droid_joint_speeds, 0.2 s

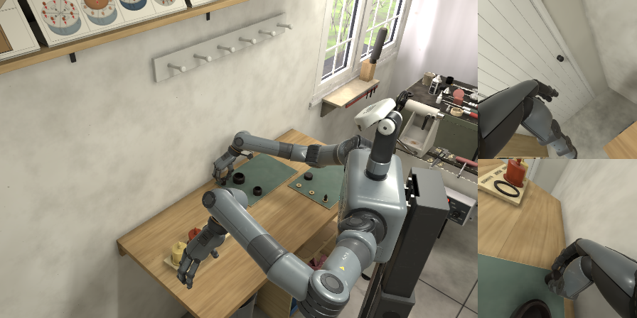R joints 28 42 -9 66 68 -65 -44, 643 -408 923, 0 -1 -100, 79 61 0, 18, tips 16 29 123, 25 63 124, 6 63 124, -14 43 56. L joints 76 96 -59 113 -108 97 -92, 507 340 1230, 0 -1 -100, -56 -83 1, 96, tips 17 13 122, 29 -106 123, 6 -107 125, -18 -107 121. Torso joints 773. Camera 237 1042 2169, 18 -78 -60, -97 -24 2

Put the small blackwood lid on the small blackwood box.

[0.00, 0.01, 0.01, 0.01, 0.01, -0.01, 0.00, 0.82, -0.004, -0.060, 0.015, 0.002, 0.031, 0.010, 0.000, 0.030, 0.010, 0.000, 0.000, 0.000, 0.00, 0.00, 0.00, 0.00, 0.00, 0.00, 0.00, 0.00, 0.000, 0.000, 0.000, 0.000, 0.000, 0.000, 0.000, 0.000, 0.000, 0.000, 0.000, 0.000, 0.000]
